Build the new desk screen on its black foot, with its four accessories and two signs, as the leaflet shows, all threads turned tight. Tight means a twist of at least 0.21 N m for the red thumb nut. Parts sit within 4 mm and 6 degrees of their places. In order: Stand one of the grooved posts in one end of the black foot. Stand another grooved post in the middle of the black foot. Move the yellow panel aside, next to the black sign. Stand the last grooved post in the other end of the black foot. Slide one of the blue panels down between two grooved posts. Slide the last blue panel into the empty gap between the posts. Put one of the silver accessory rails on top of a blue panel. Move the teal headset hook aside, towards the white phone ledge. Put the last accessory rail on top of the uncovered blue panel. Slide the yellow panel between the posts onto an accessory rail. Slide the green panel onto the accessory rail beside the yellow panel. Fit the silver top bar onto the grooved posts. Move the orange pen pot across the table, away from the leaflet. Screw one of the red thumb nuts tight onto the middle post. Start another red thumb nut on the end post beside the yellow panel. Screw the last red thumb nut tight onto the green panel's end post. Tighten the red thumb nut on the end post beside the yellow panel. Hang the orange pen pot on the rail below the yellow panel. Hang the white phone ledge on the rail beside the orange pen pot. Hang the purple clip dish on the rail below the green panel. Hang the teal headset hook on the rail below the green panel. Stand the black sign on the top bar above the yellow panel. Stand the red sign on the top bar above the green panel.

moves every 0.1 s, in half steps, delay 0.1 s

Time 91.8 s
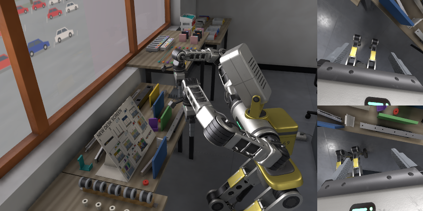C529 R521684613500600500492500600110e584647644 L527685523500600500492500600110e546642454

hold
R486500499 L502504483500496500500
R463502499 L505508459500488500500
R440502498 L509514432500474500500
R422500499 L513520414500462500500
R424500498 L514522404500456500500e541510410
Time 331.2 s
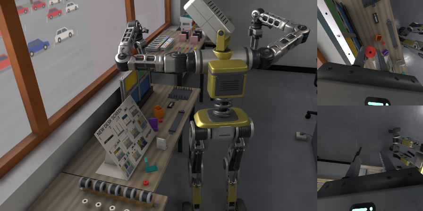C529 R648655702500600500505500400052e693618649 L472657687519597515557502418027e448635616

L578490538
L555490526
L528494514
hold
hold
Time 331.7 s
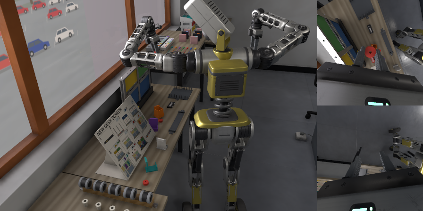C529 R648655702500600500505500400052e693618649 L490654697521597514554500416027e452636632

hold
hold
hold
B496500497
B487500490
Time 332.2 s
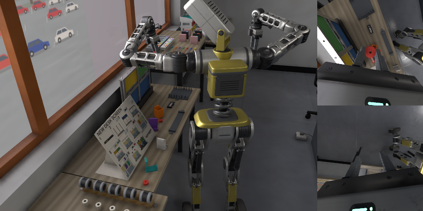C529 R648655702500600500505500400052e693618649 L490654697521597514554500416027e452636632

B475500479
R502498495 B462501468
L503498496 B451502460
B444502454
R500498496 B440503450
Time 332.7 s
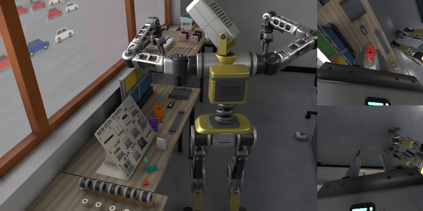C529 R659655675499600499494499400052e697618622 L502655687523597511544500410027e456636627

B439503448
L500500500 B440503449
B445503454
B453502460
B463501469
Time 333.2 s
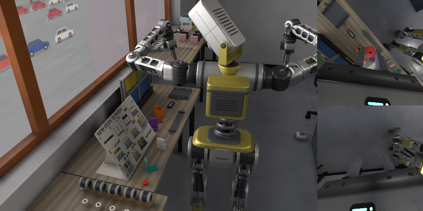C529 R671655625499600500476500403052e699618566 L519654667524597507527500404027e463636617

R500502506 B475501479
B488500490
L497502503
hold
hold
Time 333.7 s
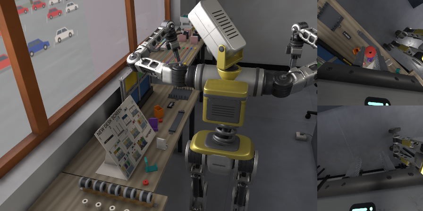C529 R673655612499600500471500404052e697618546 L523654661525597506522500402027e465636613

hold
hold
hold
hold
B503500500
B509500500
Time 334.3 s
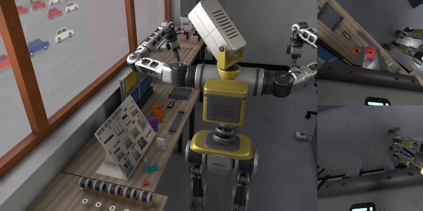C529 R673655612499600500471500404052e697618546 L523654661525597506521500402027e465636613

B517500500
B526500500
B534500500
B540500499
B546500499
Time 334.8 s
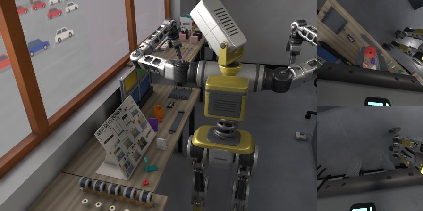C529 R677655624500600500471500404052e700618557 L527654673525597506521500402027e468636623

B553500500
B558500500
B562500499
B565500499
B568500500
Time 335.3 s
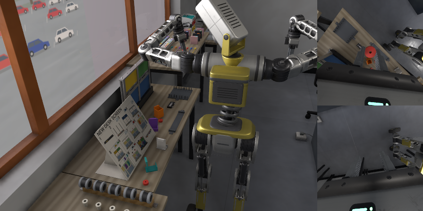C529 R687655654499600500470500405052e709618584 L536654703525597506521500402027e477636652

B570500500
B570500499
B569500499
B568500499
B566500500
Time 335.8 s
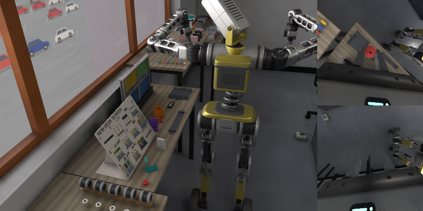C529 R699655690499600500470500405052e721618620 L549654740525597506521500402027e489636688

B563500500
B559500499
B554500499
B548500500
B542500500
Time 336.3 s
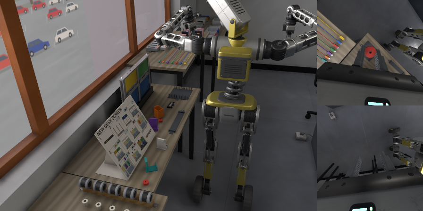C529 R709655721499600500470499405052e731618652 L559655771525597505521500402027e500636721

B535500499
B527500499
B519500500
B511500500
B504500501
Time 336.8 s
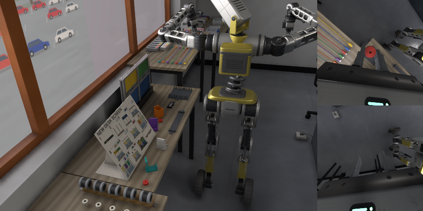C529 R714655736499600500470499405052e737618669 L564655786525597505521500402027e505636738

B500500505
B499500512
B500500519
B501500526
R499500501 B501500534
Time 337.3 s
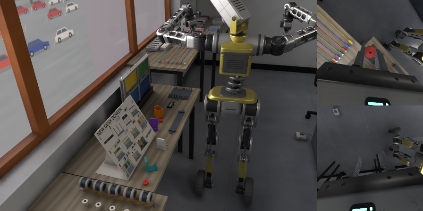C529 R711655740499600500474500403052e737618674 L559654784525597507525500403027e503636735

R498500501 L497500500 B500500541
B500500547
L499500498 B500500552
B500500558
L500500500 B500500563
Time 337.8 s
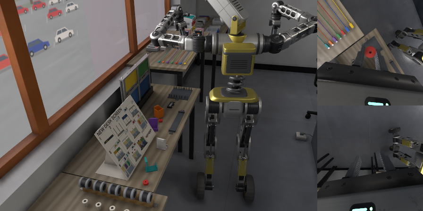C529 R695655757499600500491500400052e733618695 L538654773523597511541500409027e492636717

R498500501 B500500567
B500500571
L499500498 B500500575
B500500578
B500500581
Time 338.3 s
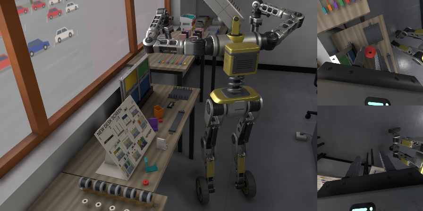C529 R666655776500600499518499402052e719618726 L510654749519597517564500423027e481636684

B500500582
B500500582
B500500582
B500500583
B500500582
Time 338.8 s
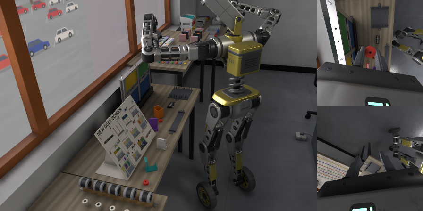C529 R627655788500600499548499412052e693618756 L487654714513597522585500447027e480636643

B500500579
B500500577
B500500574
B500500570
B500500566
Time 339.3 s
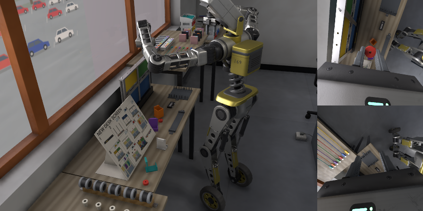C529 R588655787500600499571499430052e661618777 L476654675506597525597500474027e491636605

B500500562
B500500556
L499500502 B500500550
B500500544
R502500501 B500500538
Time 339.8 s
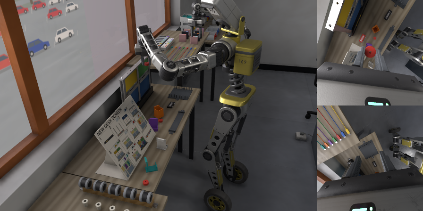C529 R561655779500600499585500447052e633618785 L476654646501597526600500496027e507636579

B500500531
B500500524
L500500503 B500500517
R502500501 B500500510
B503500505
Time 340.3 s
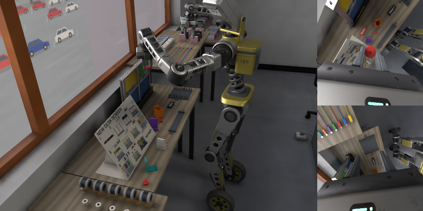C529 R550655774500600499590500456052e619618787 L478655633498597526600500506027e516636569

B513500509
B529500519
B543501528
B549502532
B546501530
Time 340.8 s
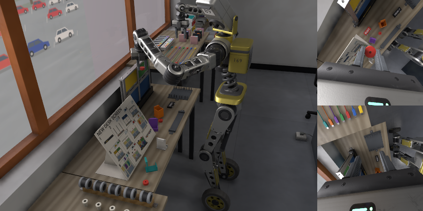C529 R530655776500600499592500462052e602618792 L468654631496597525599500512027e511636568

B535501523
B518500512
hold
hold
hold
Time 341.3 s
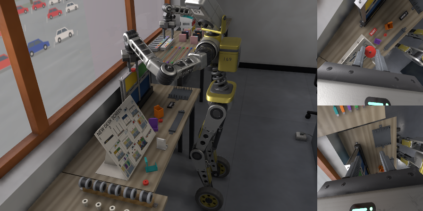C529 R512655776500600499594499467052e579618798 L458655628495597525598500518027e504636568

hold
hold
hold
hold
R500506500 L500506500
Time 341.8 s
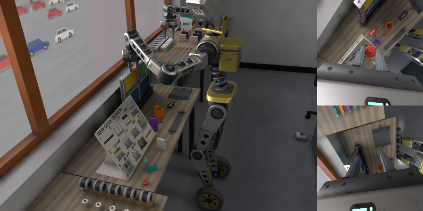C529 R513655776500600499594500467052e579618798 L458654628495597525598500518027e504636568

R500518500e500518500 L500518500e500518500
R500532500e500534500 L500532500e499536501
R500544500e500542500 L500544500e500542500
R500550500e501544501 L500550500e503542497
R500546500e500542500 L500544500e501540499
